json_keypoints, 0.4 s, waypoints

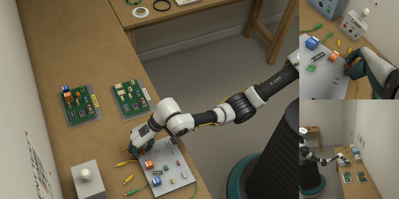R 657 -343 31, 0 -1 -100, 98 -19 0, 24, tips 15 27 124, 24 66 125, 7 67 125, -10 40 66, -21 39 59. Base. Camera 953 172 1140, -33 -51 -80, -84 55 -1
{"arm": {"points": [656.6, -341.6, 151.0, 635.0, -338.9, 30.9, 678.6, -347.2, 31.1], "thumb": [14.6, 27.3, 123.9], "index": [23.7, 66.5, 125.0], "middle": [6.8, 66.9, 125.3], "ring": [-9.7, 40.3, 65.8], "little": [-21.2, 39.1, 59.1]}, "base": [0.0, 0.0, 0.000]}

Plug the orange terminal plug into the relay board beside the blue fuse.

{"arm": {"points": [656.4, -341.9, 150.9, 639.1, -340.1, 30.9, 674.4, -346.8, 31.0], "thumb": [14.6, 31.4, 123.9], "index": [23.7, 62.5, 125.0], "middle": [5.8, 61.9, 125.3], "ring": [-9.8, 40.4, 65.6], "little": [-21.0, 39.1, 59.2]}, "base": [0.0, -0.1, 0.000]}
